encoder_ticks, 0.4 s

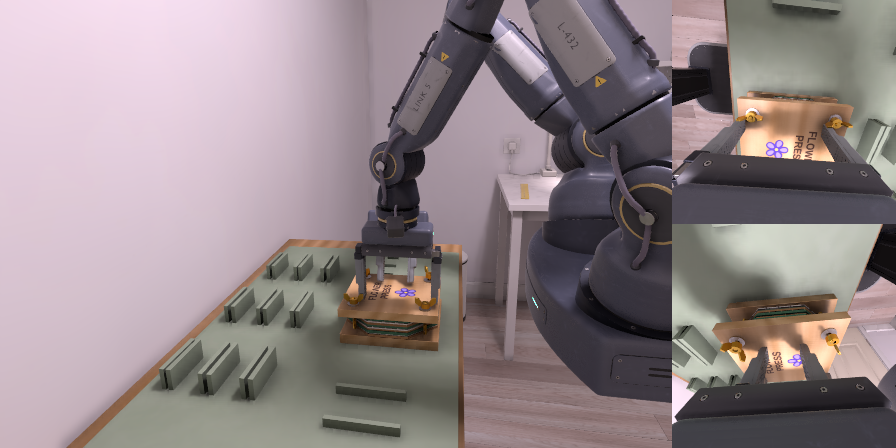R joints -7 42 2 115 13 23 -93, 407 -42 907, 0 44 -90, -100 0 0, 44. L joints -45 47 -26 112 1 32 -66, 392 45 913, 1 -1 -100, 100 0 1, 110. Torso joints 573. Base. Camera 298 776 1252, 25 -93 -28, -97 -24 -5
1964,2526,2066,3354,2193,2306,985,44,1539,2585,1755,3323,2062,2412,1299,110,573,0,0,2048

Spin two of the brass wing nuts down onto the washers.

1965,2537,2064,3353,2192,2299,984,44,1600,2567,1749,3314,2043,2423,1250,110,572,0,0,2048
